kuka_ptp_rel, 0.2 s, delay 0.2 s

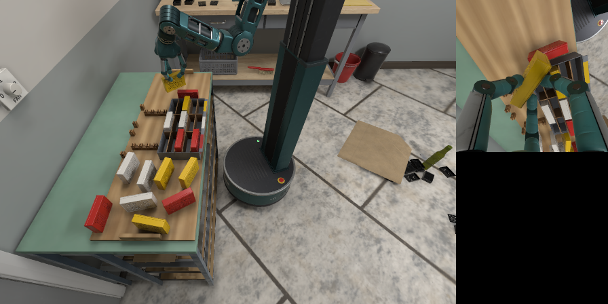R joints -1 13 108 -39 -102 -123, 459 -61 1014, 1 -2 -100, -34 94 -2, 30, tips 0 -24 153, 19 11 152, -20 11 152. Torso joints 832. Base. Camera 495 778 1505, -19 -59 -78, -95 32 -1

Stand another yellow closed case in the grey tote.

PTP_REL {A1 -4.22, A2 -5.00, A3 5.72, A4 3.38, A5 3.19, A6 -5.98}
GRIP(15.0)
